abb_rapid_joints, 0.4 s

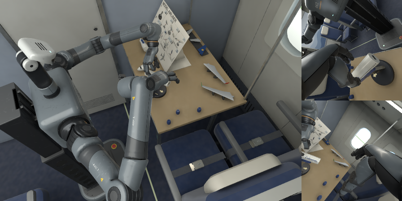R joints 48 95 -10 127 -96 71 -136, 474 -171 1217, 30 7 -95, 94 17 31, 96, tips 17 -13 122, 29 106 123, 6 107 125, -18 107 121. L joints 58 41 -31 88 110 -103 -103, 557 71 1037, 19 -37 -91, 89 45 1, 58, tips 17 -9 123, 27 -84 125, 6 -84 124, -13 -40 67. Torso joints 652. Base. Camera 210 -648 1939, 21 51 -84, 88 -47 -6
T_ROB_R: MoveAbsJ [47.9,94.8,-9.8,126.8,-96.5,70.8,-136.2], vmax, fine, tool0;
T_ROB_R: g_MoveTo 96.0;
T_ROB_R: Set_thumb [16.8,-12.7,121.9];
T_ROB_R: Set_index [29.1,106.0,123.5];
T_ROB_R: Set_middle [5.6,107.0,124.6];
T_ROB_R: Set_ring [-18.0,106.8,121.1];
T_ROB_L: MoveAbsJ [58.4,40.5,-31.0,88.2,110.3,-102.9,-102.5], vmax, fine, tool0;
T_ROB_L: g_MoveTo 58.5;
T_ROB_L: Set_thumb [16.9,-9.1,123.4];
T_ROB_L: Set_index [27.0,-84.2,124.8];
T_ROB_L: Set_middle [5.6,-84.0,124.4];
T_ROB_L: Set_ring [-13.1,-40.1,66.8];
Set_torso [651.5];
Set_base [0.0,0.0,0.0];

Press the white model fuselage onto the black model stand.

T_ROB_R: MoveAbsJ [47.8,94.9,-9.7,126.8,-96.5,70.8,-136.2], vmax, fine, tool0;
T_ROB_L: MoveAbsJ [57.3,38.8,-32.4,86.5,108.5,-101.9,-104.8], vmax, fine, tool0;
T_ROB_L: g_MoveTo 58.7;
T_ROB_L: Set_thumb [17.0,-8.8,123.4];
T_ROB_L: Set_index [26.9,-84.3,124.8];
T_ROB_L: Set_middle [5.6,-83.5,124.4];
T_ROB_L: Set_ring [-13.3,-40.2,66.2];
